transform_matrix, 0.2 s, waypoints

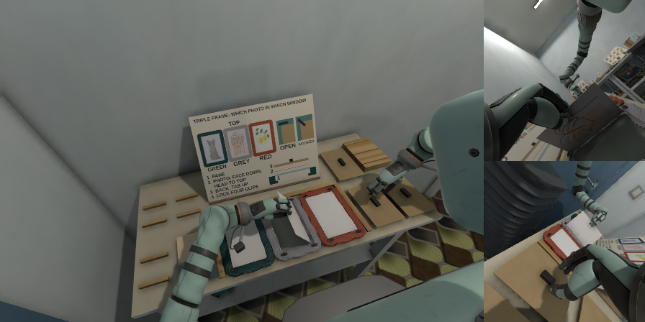R 378 -296 62, 0 1 -100, -1 100 1, 30, tips 13 18 104, 17 61 105, 3 61 105. L 389 19 86, -3 -74 -67, -2 67 -74, 0, tips 13 -37 103, 17 -48 105, 3 -49 105. Base. Camera 82 198 659, 69 -14 -71, -27 -96 -7
right matrix: -1.000 -0.009 0.002 0.378 -0.009 1.000 0.006 -0.296 -0.002 0.006 -1.000 0.062; gripper: 0.030; thumb: 0.013 0.018 0.104; index: 0.017 0.061 0.105; middle: 0.003 0.061 0.105
left matrix: -0.999 -0.024 -0.029 0.389 0.005 0.672 -0.740 0.019 0.037 -0.740 -0.672 0.086; gripper: 0.000; thumb: 0.013 -0.037 0.103; index: 0.017 -0.048 0.105; middle: 0.003 -0.049 0.105
base: 0.000 0.000 0.000

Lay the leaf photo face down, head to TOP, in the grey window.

right matrix: -1.000 -0.009 0.003 0.378 -0.009 1.000 0.006 -0.296 -0.003 0.006 -1.000 0.062; middle: 0.003 0.060 0.105
left matrix: -1.000 -0.019 -0.018 0.386 0.000 0.674 -0.739 0.015 0.026 -0.738 -0.674 0.085; thumb: 0.013 -0.039 0.103; index: 0.017 -0.046 0.104; middle: 0.003 -0.049 0.104
